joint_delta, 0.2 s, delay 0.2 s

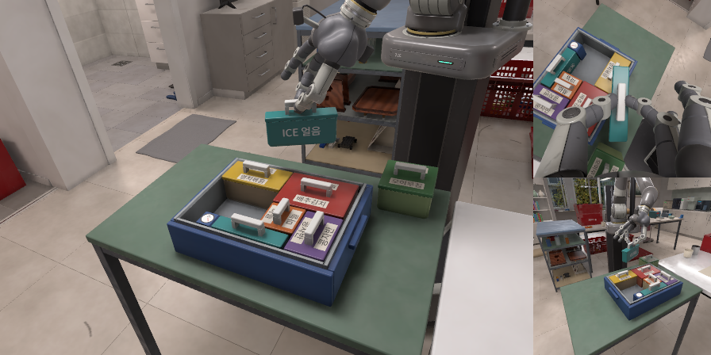R joints -5 15 9 123 140 -50 21, 564 -26 996, 31 -45 -84, -72 -69 11, 8, tips 0 -18 175, 30 95 176, 0 13 176, -30 94 176. Torso joints 739. Camera 1091 445 1287, -55 -62 -56, -71 70 -9

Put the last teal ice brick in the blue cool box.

R579501510478444632268492t500518492i500500500m500476488r500500500
